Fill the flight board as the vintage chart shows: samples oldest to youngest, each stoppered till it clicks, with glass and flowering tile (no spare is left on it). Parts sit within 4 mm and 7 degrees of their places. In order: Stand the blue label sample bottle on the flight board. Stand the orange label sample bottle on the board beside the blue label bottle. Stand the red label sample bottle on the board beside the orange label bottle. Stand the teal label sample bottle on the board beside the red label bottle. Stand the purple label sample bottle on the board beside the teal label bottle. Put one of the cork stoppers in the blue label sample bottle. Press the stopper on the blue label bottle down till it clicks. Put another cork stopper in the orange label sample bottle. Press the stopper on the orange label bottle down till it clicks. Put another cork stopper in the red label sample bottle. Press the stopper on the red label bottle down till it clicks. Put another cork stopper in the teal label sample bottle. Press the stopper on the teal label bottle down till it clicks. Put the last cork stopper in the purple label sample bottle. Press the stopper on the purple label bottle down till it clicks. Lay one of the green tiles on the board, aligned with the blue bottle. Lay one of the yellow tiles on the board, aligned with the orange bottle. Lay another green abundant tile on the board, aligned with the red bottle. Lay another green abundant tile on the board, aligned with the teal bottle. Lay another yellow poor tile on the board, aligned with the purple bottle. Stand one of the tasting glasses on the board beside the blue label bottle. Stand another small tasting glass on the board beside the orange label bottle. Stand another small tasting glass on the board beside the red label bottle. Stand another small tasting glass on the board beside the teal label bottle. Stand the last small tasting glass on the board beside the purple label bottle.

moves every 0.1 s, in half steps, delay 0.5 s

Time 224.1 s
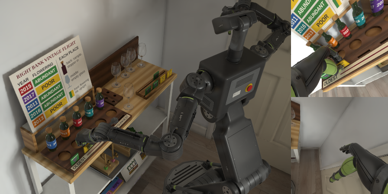C540 R626728686500600500465500594096t515488623i521606624m504606625r487607622l472604602e702716666 L443795515491599507581511443001t515462624i523446625m506446625r490458556l478458551e536743469

L499496502t500498500i500501500m500501500
Lt500502500i500498500m500498500
Lt500503500i500496500m500496500
L502498501t500505500i500493500m500493500r500500501l500501501
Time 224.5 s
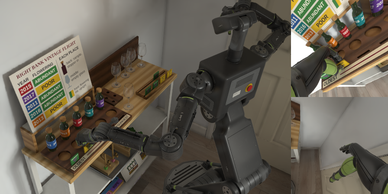C540 R626728686500600500465500594096t515488623i521606624m504606625r487607622l472604602e702716666 L443795515491599506581511443001t515462624i523446625m506446625r490458556l478458551e536743469

L502496501t500506500m500494500r500500503l501502503
L502480501t501503500r500501503l501502506
L500464504r500502507l500501503
L503456514l501502503
L508458527t500503500i500497500m500497500r500500504l501501503e498492499
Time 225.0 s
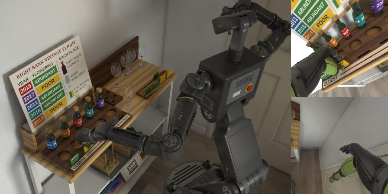C540 R626728686500600500465500594096t515488623i521606624m504606625r487607622l472604602e702716666 L443795515491599507581511443007t514465624i523443625m506443625r490458556l478458551e535743469

L517466548r500500502l501501503e498494499
L526472567r500500502e493492501
L533472586500502500500l500500501e488490502
L536470595e478488506
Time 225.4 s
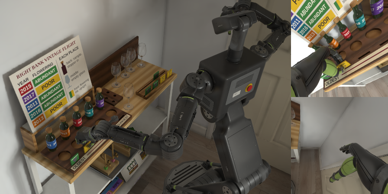C540 R626728686500600500465500594096t515488623i521606624m504606625r487607622l472604602e702716666 L443790516491599507581511443016t515469624i523438626m506438625r490460562l478460556e535741468

L541470598l500500501e472490510
L544470597e466492514
L546470597e457490519
L548470598e447488528
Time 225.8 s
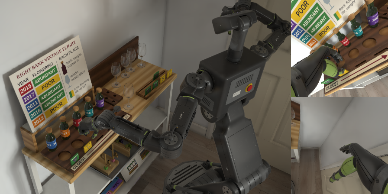C540 R626728686500600500465500594096t515488623i521606624m504606625r487607622l472604602e702716666 L448783527491599506581511443022t515472624i524435626m506435625r490460566l479461559e534739469

L551470595499502497500e444488529
L553470592
L555470591
L557470591
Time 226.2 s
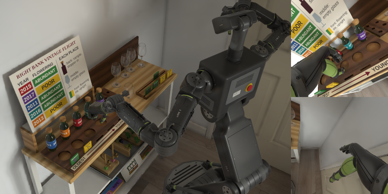C540 R626728686500600500465500594096t515488623i521606624m504606625r487607622l472604602e702716666 L457777548491599506581511442022t515472624i524435626m506435625r490460566l478461560e526737471

L558470589
L560470588
L563474587499502497500
L566480584
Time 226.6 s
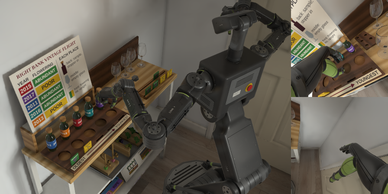C540 R626728686500600500465500593096t515488623i521606624m504606625r487607622l472604602e702716666 L468771568492600506580510441022t515472624i524435626m506435625r490460566l478461560e513733480

L569492583
L572506582e451452622
L570524577
L567540572
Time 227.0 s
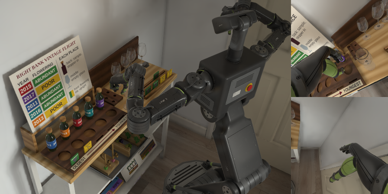C540 R626728686500600500465500594096t515488623i521606624m504606625r487607622l472604602e702716666 L481764588492600506580510441022t515472624i524435626m506435625r490460566l478461560e497724496

L565556567498502499500
L561564561e490506622
L554560551e500512608
L548552540e506522589
